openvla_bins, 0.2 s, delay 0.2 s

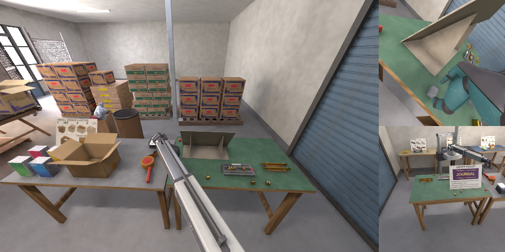R -116 245 1035, 0 86 51, 99 -8 12, 19, tips 15 21 122, 15 75 123, 6 36 87, -9 32 78, -18 32 70. Base. Camera 786, 0 -86 -51

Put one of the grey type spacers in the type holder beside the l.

129 130 130 128 128 128 53 128 128 128 128 128 128 128 128 128 128 128 128 128 128 128 128 128 128
